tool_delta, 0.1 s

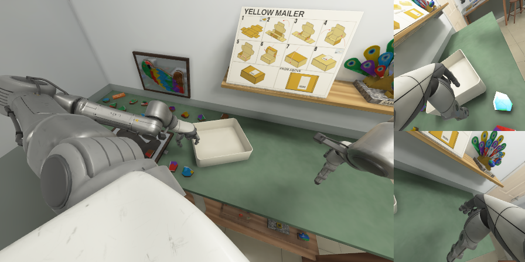R 407 415 225, 0 100 0, 77 0 64, 104, tips 9 -10 133, 25 112 135, 7 113 135, -11 113 131. L -42 551 423, 0 100 0, -97 0 -24, 38, tips 13 -14 134, 16 -89 136, 7 -47 80, -11 -44 71. Base. Head 50 47. Camera 687, 0 73 68, 100 0 0

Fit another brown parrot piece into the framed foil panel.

R500500500500500500500 L500500500500500500501t500500500i500500500m500500500r500500500 B535468439
